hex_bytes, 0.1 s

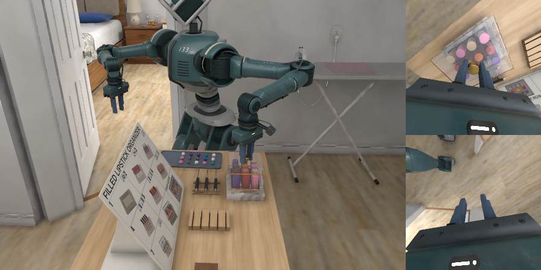R -399 587 1466, 0 100 0, -51 -1 -86, 33. L 146 610 1043, 0 100 0, -75 0 -66, 25. Base. Camera 736, -1 44 90, 100 1 0

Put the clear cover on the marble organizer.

800800800800800800B42800802819800800800E2D800800800
